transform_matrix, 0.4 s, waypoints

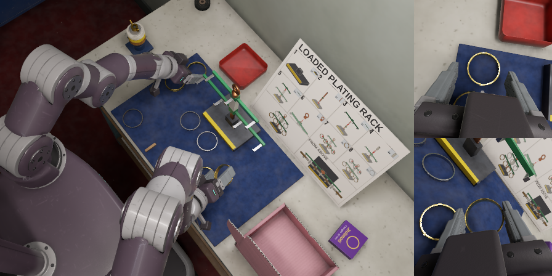R 423 -28 85, 83 20 -52, 54 -49 68, 63. L 574 309 57, 62 -1 -78, -1 -100 0, 80. Base. Camera 165 -273 1387, 21 26 -94, 78 -62 1
right matrix: 0.119 0.542 0.832 0.423 0.851 -0.488 0.197 -0.028 0.512 0.684 -0.519 0.085; gripper: 0.063
left matrix: 0.781 -0.011 0.625 0.574 -0.008 -1.000 -0.007 0.309 0.625 0.001 -0.781 0.057; gripper: 0.080
base: 0.000 0.000 0.000

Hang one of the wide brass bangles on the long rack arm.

right matrix: -0.209 0.489 0.847 0.443 0.949 -0.107 0.296 -0.003 0.235 0.866 -0.442 0.095; gripper: 0.052
left matrix: 0.781 -0.011 0.625 0.574 -0.008 -1.000 -0.006 0.309 0.625 0.000 -0.781 0.057
